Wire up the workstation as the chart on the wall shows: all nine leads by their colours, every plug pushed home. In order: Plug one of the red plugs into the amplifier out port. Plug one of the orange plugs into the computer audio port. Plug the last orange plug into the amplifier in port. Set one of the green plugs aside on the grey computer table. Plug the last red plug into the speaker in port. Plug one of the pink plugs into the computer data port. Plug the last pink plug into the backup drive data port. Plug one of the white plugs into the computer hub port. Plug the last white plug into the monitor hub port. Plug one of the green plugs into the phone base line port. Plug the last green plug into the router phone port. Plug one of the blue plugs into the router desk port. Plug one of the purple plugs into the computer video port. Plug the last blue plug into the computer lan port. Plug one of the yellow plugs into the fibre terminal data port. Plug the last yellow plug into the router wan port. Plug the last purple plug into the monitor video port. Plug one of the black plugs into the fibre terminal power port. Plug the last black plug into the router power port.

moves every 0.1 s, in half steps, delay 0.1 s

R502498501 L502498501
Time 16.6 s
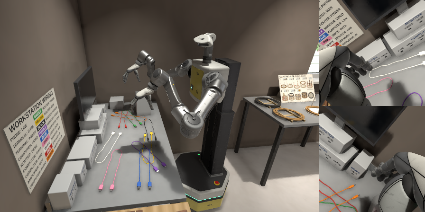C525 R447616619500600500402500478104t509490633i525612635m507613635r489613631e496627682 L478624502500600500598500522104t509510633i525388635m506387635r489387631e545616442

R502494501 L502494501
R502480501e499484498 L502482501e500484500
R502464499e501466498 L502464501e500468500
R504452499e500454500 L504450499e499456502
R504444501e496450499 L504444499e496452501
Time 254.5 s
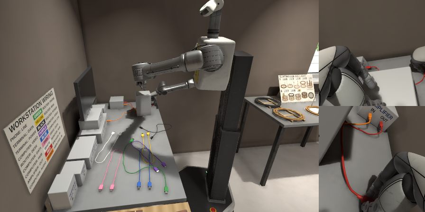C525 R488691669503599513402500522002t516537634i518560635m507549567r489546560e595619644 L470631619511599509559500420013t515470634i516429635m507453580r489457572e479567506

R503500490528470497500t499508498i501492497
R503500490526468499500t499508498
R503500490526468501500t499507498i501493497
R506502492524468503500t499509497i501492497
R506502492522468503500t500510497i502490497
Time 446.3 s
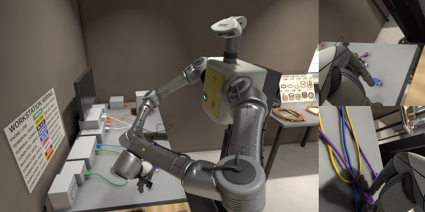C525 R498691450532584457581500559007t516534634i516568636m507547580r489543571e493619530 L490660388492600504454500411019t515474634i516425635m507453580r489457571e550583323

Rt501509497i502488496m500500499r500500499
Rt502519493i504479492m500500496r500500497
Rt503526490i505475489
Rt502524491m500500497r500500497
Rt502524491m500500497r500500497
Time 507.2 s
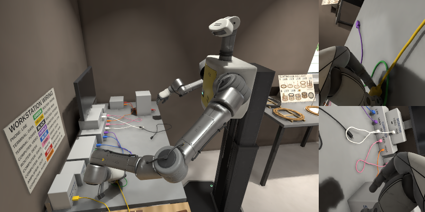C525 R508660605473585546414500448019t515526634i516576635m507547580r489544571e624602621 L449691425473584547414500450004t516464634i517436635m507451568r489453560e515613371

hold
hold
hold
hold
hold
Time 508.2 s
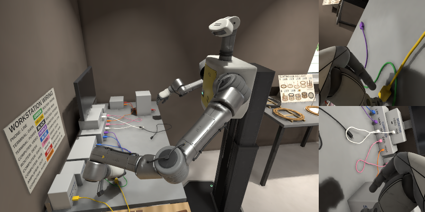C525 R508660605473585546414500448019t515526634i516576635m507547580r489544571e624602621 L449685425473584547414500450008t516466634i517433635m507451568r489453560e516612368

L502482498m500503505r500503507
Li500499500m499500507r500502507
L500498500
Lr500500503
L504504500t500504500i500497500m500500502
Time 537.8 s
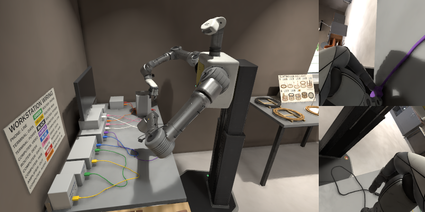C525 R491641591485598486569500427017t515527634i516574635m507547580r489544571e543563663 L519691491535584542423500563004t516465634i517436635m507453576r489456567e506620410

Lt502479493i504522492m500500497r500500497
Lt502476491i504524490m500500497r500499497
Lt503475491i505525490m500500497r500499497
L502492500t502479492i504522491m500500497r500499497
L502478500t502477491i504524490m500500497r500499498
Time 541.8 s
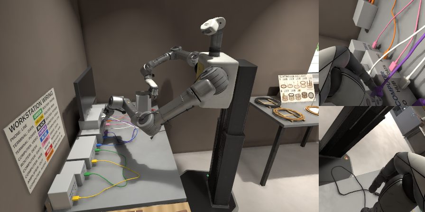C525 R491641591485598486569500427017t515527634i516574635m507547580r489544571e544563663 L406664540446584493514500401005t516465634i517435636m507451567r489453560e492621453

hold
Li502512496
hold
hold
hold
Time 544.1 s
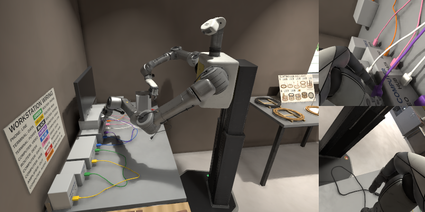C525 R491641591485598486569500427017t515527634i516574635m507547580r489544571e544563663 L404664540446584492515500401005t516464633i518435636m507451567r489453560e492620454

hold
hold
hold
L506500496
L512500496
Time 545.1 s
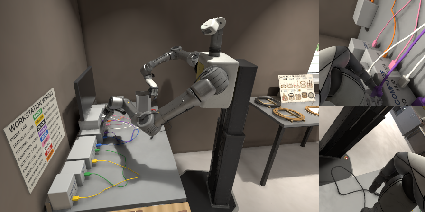C525 R491641591485598486569500427017t515527634i516574635m507547580r489544571e544563663 L406664540446584492515500401005t516465634i517435636m507451567r489453560e493621453

Lt503489497
hold
L504498498
hold
L500498498500504502500
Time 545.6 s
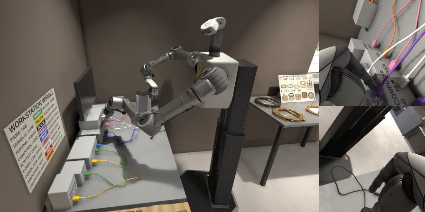C525 R491641591485598486569500427017t515527634i516574635m507547580r489544571e544563663 L406665540446584492515500401006t516465634i517435636m507451567r489453560e493621453

L498498496502506504500
L496498496
L496498498
L496496498
L494496496
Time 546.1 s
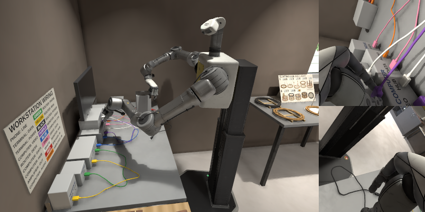C525 R491641591485598486569500427017t515527634i516574635m507547580r489544571e544563663 L405665540445583494512501401006t516465634i517435636m507451567r489453560e492621453

L494498496
L496498496
L496498496t504486496i502514496
Lt504483495i502517494
Lt504481494i503520493
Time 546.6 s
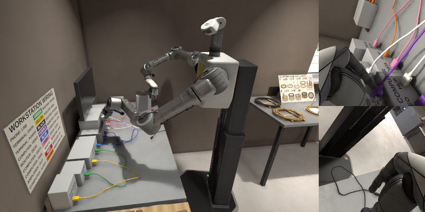C525 R491641591485598486569500427017t515527634i516574635m507547580r489544571e544563663 L404664540445583494512501401005t516464634i517435636m507451567r489453560e492620453

Lt504479493i504522492
Lt504477491i504525490
Lt505476491i504526489
hold
Lt505472488i506530486
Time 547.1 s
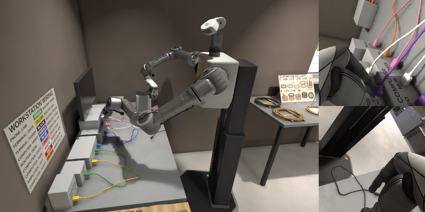C525 R491641591485598486569500427017t515527634i516574635m507547580r489544571e543563663 L404665540445583494512501401004t516464634i517435636m507451567r489453560e492620453

L498498496t507461480i508540477
Lt507460479i508541476
L494498496t507460479i509542476
L492500494t507460479
L488500494t507461479
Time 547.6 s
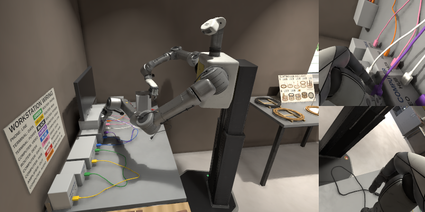C525 R491641591485598486569500427017t515527634i516574635m507547580r489544571e544563663 L403664540445583494512501401003t517462633i517434636m507451567r489453560e491620453

L486500494t507461479
L484500494t507461480i510543475
L482502492t507462480i510544475
Lt505462480
Lt505462480
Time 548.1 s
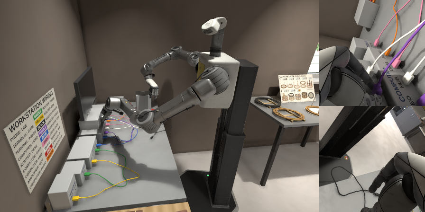C525 R491641591485598486569500427017t515527634i516574635m507547580r489544571e543563663 L402664540445583495512502401003t517461633i517434636m507451567r489453560e491619454

L490502494t505462480
L496502494t505462480
L500502494t505462480
L500502496t505462480
L500500496t505462480
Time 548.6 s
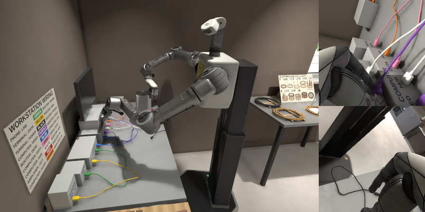C525 R491641591485598486569500427017t515527634i516574635m507547580r489544571e543563663 L403664540445583495512502401003t517461633i517433636m507451567r489453560e491619453

Lt505462480
Lt505462480
Lt505462480
Lt505462480
L498500494t505462480
L496500494t505462480
L494500494t505462480
L490500492t505462480
L486500492t505462480
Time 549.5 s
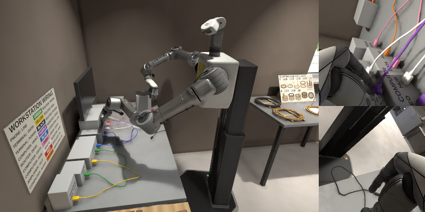C525 R491641591485598486569500427017t515527634i516574635m507547580r489544571e544563663 L403664540445583495512502401003t517461633i517433636m507451567r489453560e491619453

L482502492t505462480
L480504490t505462480
L478504490t505462480
Lt505462480
Lt505463480
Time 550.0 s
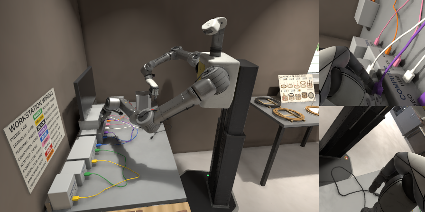C525 R491641591485598486569500427017t515527634i516574635m507547580r489544571e543563663 L401664539445583495512502401003t517461633i516433636m507451567r489453560e490618454

L500502496t505462480
L506502496t505462480
L510500498t505463480
L512500498t505463480
Lt505463480
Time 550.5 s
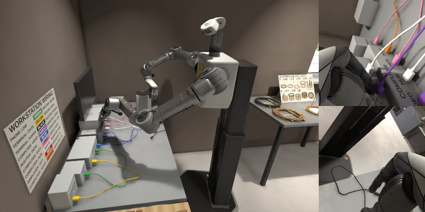C525 R490641591485598486569500427017t515527634i516574635m507547580r489544571e543563663 L401665539444583494512502401003t517461633i516433636m507451567r489453560e491619454

Lt505463480
Lt505463480
Lt505463480
Lt503471487i507536483
L506500498t501490497i502513497
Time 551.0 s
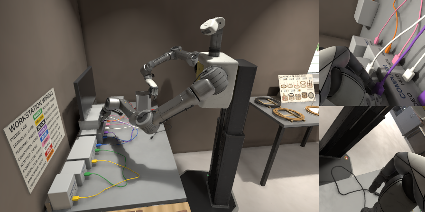C525 R491641591485598486569500427017t515527634i516574635m507547580r489544571e544563663 L401665539444583494512501401003t517461633i516433636m507451567r489453560e491619453

L504500498t500500499i500499500
L502500496t500500499
L504500498i500499499
L508498498498498498500t500501500
L512498500498498496500t500502500i500498499
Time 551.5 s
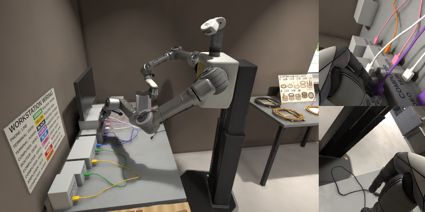C525 R491641591485598486569500427017t515527634i516574635m507547580r489544571e544563663 L401665539444583494512501401006t516463632i516430636m507451567r489453560e491619454

L514498500t499504500i499497500
L514498500i500497500
Lt500502501i500499500m500501503r500501503
Lt499502501i500501500m500502507r500503506
Li500502500m499501509r500503507
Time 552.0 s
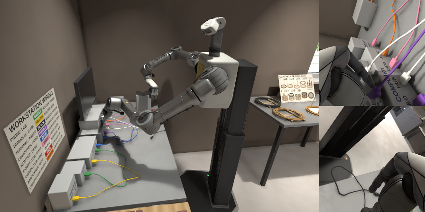C525 R491641591485598486569500427017t515527634i516574635m507547580r489544571e544563663 L404665539446584493513500401012t516467633i516427636m507452568r489454561e492620453

Lm499500505r500502507
L504496498t500501501i500503500m499500506r500500506
Lt500498501i500506500
Lt501497501i501506500
Lt501495500i501507500
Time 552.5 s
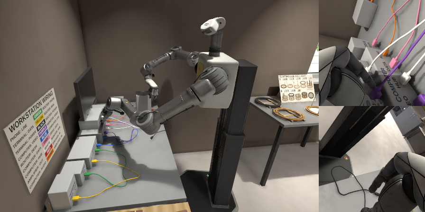C525 R491641591485598486569500427017t515527634i516574635m507547580r489544571e544563663 L404665539446584493513500401011t515469634i516430636m506454579r489457571e491620453

Lt501495500i500501499
Lt500499500i500503499
Lt501490497i502512496m500500499r500500499
Lt502481493i504522492m500500497r500500497
Lt503475490i505528489m500500496
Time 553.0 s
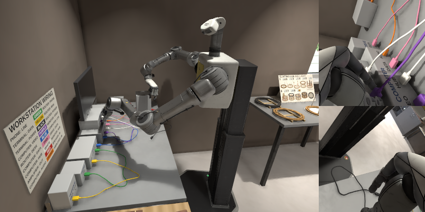C525 R491641591485598486569500427017t515527634i516574635m507547580r489544571e544563663 L404665539446584493513500401004t516464634i517434636m506453579r489456570e491620453

L502498498t502475490r500500497
Lt502476490m500500497r500500497
Lt502476490i505526489m500500497r500500497
Lt502476491m500500497r500500497
Lt503471488i506530486m500500497r500499497
Lt505460480i509540477m500500497r500499497
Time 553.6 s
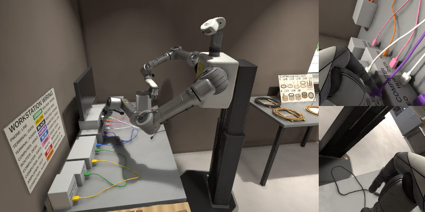C525 R491641591485598486569500427017t515527634i516574635m507547580r489544571e544563663 L404665539446584493513500401004t516464634i517435636m507453574r489456565e491620453

Lt505459479i509541476m500500497r500499497
L498498496t505458478i509542475m500500497
L496498496t505459479m500499497r500499498
L494498496t505459479
L492498496t505459479r500499499
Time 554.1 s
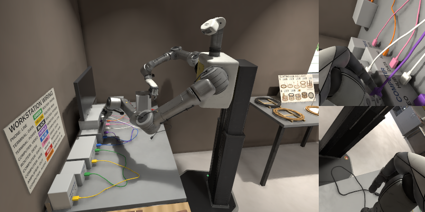C525 R491641591485598486569500427017t515527634i516574635m507547580r489544571e544563663 L403665539446584493513500401003t516463634i517435636m507452569r489454561e491619454

L490500496t505459478
L490500496t505459478
L490500494t505459479
Lt505460479
L496500496t505460480
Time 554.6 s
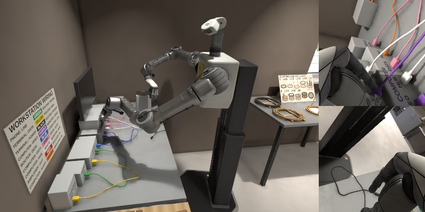C525 R491641591485598486569500427017t515527634i516574635m507547580r489544571e543563663 L403665539446584493513500401003t516462633i517434636m507452568r489454560e491619454

L500500496t505460480
L504500496t505460480
L506500498t505460480
Lt505461479i509544474
L504500498t504461479
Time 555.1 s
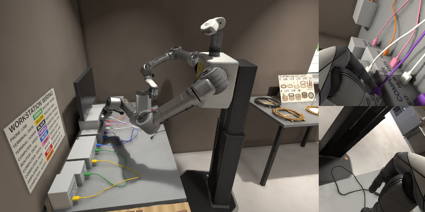C525 R491641591485598486569500427017t515527634i516574635m507547580r489544571e543563663 L403665539446584493513500401003t517462633i517434636m507452568r489454560e491619454

Lt504461479
Lt504461480
Lt503470486i507535483
Lt501489497i502513496
Lt500500499i500499500
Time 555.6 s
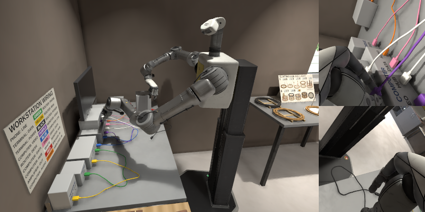C525 R491641591485598486569500427017t515527634i516574635m507547580r489544571e544563663 L403665539446584493513500401003t516462633i517434636m507452568r489454560e491620454

Lt500500499
Lt500500499i500499500
Lt500501500
Lt500502500i500498499
Lt499506500i500495499m500500502r500501503
Lt499505501m500503505r500502506
